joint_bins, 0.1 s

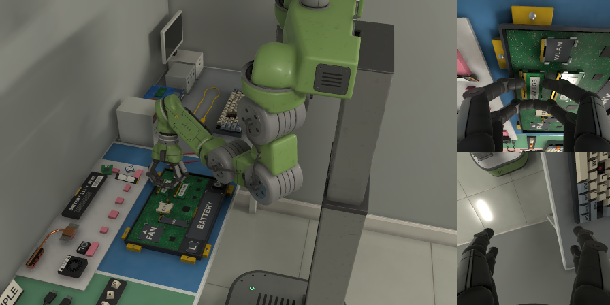R joints 82 -15 78 49 122 145 56, 139 -614 110, 0 0 -100, 96 -27 0, 126, tips 18 -74 147, 18 74 147, -18 74 147, -18 -74 147. L joints -39 -10 68 37 36 -135 87, 423 -8 24, 0 30 -95, -100 0 0, 23, tips 18 19 132, 18 -20 131, -18 -6 131, -18 6 130. Torso joints 706. Base. Camera -48 1121 1109, 18 -77 -62, -97 -25 2

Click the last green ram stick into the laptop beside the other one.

128 128 128 128 128 128 128 255 128 128 128 128 128 128 128 128 128 128 128 128 128 128 129 128 128 128 129 48 128 128 128 128 126 128 128 126 128 128 130 128 128 128 128 128
